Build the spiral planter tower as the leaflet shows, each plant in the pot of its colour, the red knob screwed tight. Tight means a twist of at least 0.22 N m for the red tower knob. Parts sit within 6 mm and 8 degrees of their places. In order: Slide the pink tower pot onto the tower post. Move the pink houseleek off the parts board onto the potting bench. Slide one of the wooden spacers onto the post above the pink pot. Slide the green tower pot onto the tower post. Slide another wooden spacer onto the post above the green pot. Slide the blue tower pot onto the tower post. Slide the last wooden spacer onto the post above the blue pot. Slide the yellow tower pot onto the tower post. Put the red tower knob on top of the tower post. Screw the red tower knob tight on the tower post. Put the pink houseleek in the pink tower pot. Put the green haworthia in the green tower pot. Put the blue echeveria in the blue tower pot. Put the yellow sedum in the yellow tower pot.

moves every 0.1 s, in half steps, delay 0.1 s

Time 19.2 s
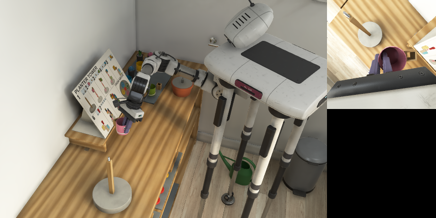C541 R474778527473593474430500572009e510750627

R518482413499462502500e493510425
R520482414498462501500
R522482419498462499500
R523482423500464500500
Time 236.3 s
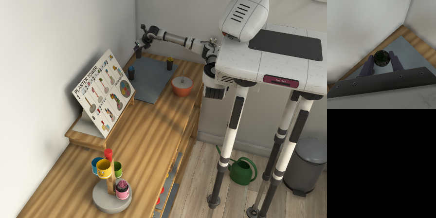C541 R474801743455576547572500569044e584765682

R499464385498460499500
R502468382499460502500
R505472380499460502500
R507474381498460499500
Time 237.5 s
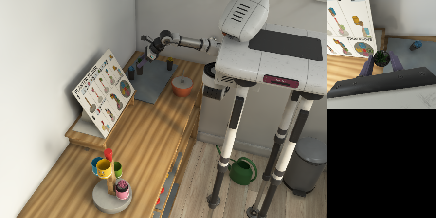C541 R480783669436577499497499600044e605764679

R498486376499460502500
R494490375500460500500
R491490376498462499500
R487492377498462499500
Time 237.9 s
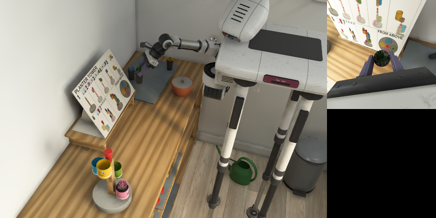C541 R480781643439577481469499595044e599764680

R484496378500460500500
R482498380500460500500
R479500381498462501500
R477504382498462501500
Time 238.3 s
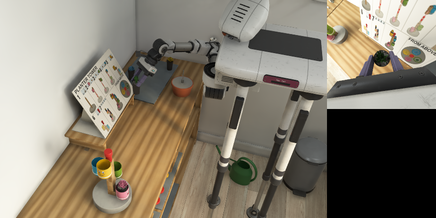C541 R478780618447577464444500583044e584762682

R477506382500462500500
R479506383500462500500
R479508383500462500500
R478510385499464502500
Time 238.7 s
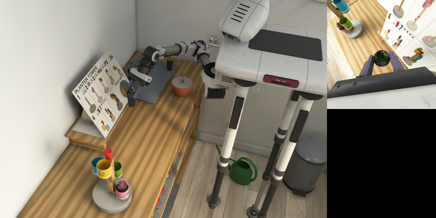C541 R474781593459577451423500564044e562761681

R480510385500468500500
R482510386500478500500
R482510386
R484512387499496502500e407482449
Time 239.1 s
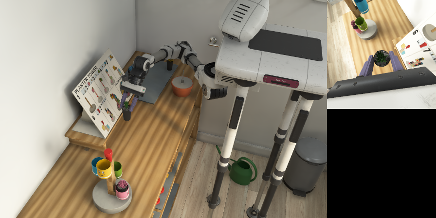C541 R471783568471577443411500545044e539759674

R487512385e407486441
R490514386e411480434
R495512386
R498510389
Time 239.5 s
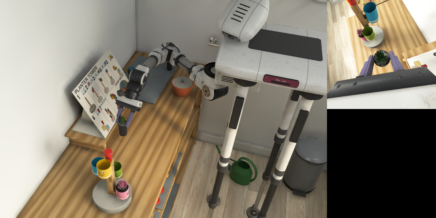C541 R468786544472577442410500543044e520755661

R504510390
R505510406
R507506429
R504502459
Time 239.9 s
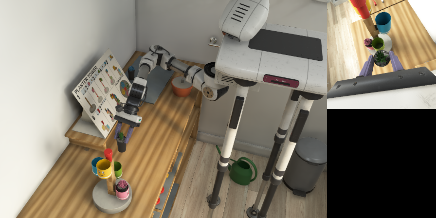C541 R470788522472577443410499544044e505751644

R501500484
hold
hold
hold
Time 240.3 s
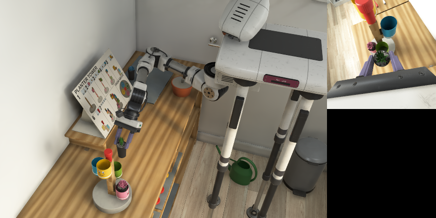C541 R470789516471577442410500544044e502750640

hold
R493500483
R482502463
R474504446
R473506444
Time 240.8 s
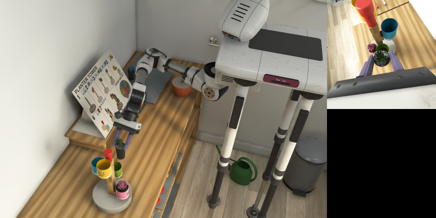C541 R468789513471577442410500544044e500750636

R478518454
R486532471
R493546488
R499552498
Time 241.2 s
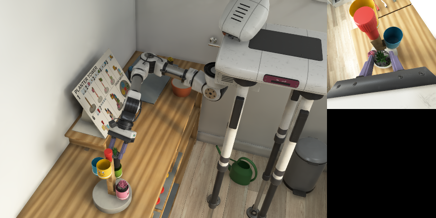C541 R464793503471577442410500544044e495752627

R502550501
R500542500
R500534500
R500526500
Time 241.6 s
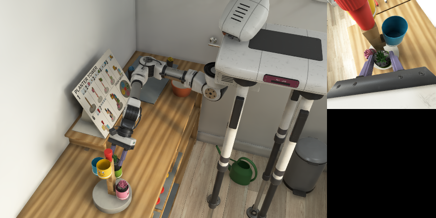C541 R464803502471577442410500544044e495757626

R502516501
hold
hold
R500502500500500500525
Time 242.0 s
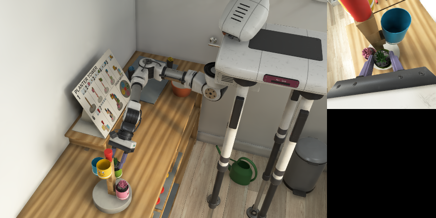C541 R464806502471576442410500544044e495759626

hold
hold
R498500499
hold
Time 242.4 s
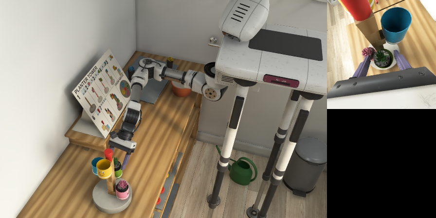C541 R464807502471576442410500544069e495759627

hold
R505494512
R516488530
R524482551
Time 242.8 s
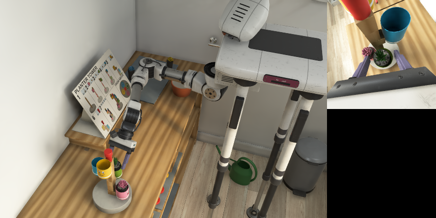C541 R465806504471576442410499544069e495759627

R528480565
R524484580
R515492594
R509498607
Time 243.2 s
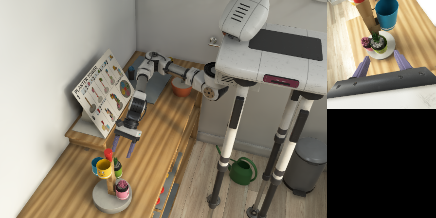C541 R469802519471576442410499544069e502757640

R508500613
R510500614501502498500
R512500614503506497500
R512500614505510497500
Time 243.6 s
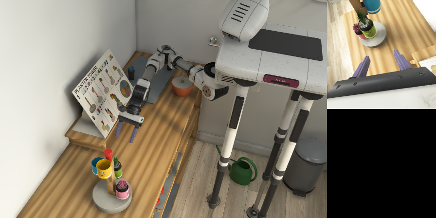C541 R471802543471577443411500545069e518758659

R513500615506514495500
R515500615506518495500
R515500617507518496500
R515498615508518494500
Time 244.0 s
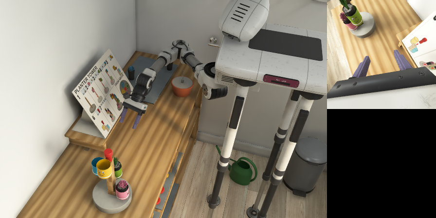C541 R473802567467579449416500555069e538757673

R515498615506518493500
R515500615506518493500
R517500616508518494500
R517498616508520494500
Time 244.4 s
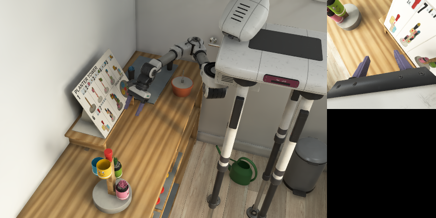C541 R476802591464583457424500565069e559756680

R517498616506520493500
R515500615504518493500
R515500617506518493500
R513500617506518493500
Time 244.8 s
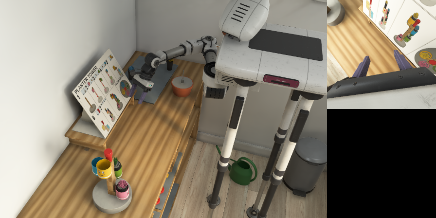C541 R479801616462586466433500575069e577754682

R515500615506518493500
R513502617504520493500
R511502616504520493500
R508502617507518492500
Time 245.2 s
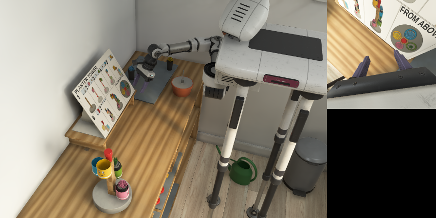C541 R481801640462589474445501583069e589754682

R508502617507518492500
R507504617504518493500
R502506618504520493500
R496508616504520493500
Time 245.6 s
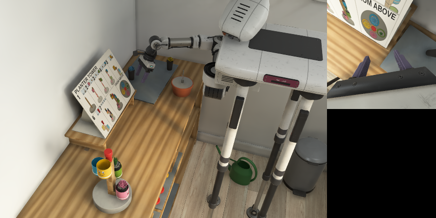C541 R482802665464591482455500590069e594752681

R492508617504518493500
R488510616505518491500
R482512614505518491500
R475516611502520492500
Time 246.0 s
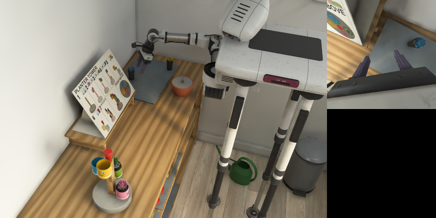C541 R479804689468594489468500595069e590752681

R467520609502520492500
R459522602502518492500
R452524596504518493500
R453524580504516493500
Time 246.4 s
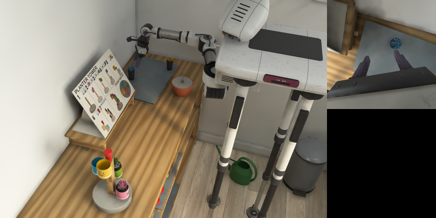C541 R472808711472596493481501598069e576753682

R460518557504512495500
R474512532
R488504513
R495500503502502501500
